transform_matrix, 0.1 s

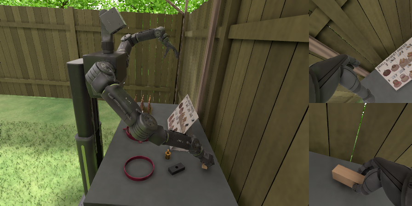R 645 -193 52, 11 36 -93, 96 -28 1, 23, tips 13 19 104, 20 55 106, 5 56 105, -8 34 52, -17 33 47. L 430 374 560, 0 0 -100, -100 0 0, 81, tips 13 10 103, 18 -89 104, 3 -90 105, -11 -90 102, -24 -88 86. Base. Camera 337 -921 715, -1 92 -39, 100 3 5
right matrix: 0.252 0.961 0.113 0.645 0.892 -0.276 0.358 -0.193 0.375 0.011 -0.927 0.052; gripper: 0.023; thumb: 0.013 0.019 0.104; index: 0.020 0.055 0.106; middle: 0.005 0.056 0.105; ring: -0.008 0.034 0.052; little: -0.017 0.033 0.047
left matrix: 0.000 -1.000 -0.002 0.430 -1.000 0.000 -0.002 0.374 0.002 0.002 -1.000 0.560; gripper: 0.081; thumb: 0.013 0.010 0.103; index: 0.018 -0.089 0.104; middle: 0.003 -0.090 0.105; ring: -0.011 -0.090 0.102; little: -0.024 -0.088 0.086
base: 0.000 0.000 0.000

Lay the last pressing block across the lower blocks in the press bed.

right matrix: 0.251 0.961 0.112 0.645 0.891 -0.275 0.360 -0.193 0.377 0.010 -0.926 0.103; gripper: 0.009; thumb: 0.014 0.032 0.102; index: 0.019 0.048 0.104; middle: 0.005 0.050 0.103; ring: -0.008 0.034 0.051; little: -0.017 0.033 0.046
left matrix: 0.000 -1.000 -0.001 0.429 -1.000 0.000 -0.001 0.374 0.001 0.001 -1.000 0.560
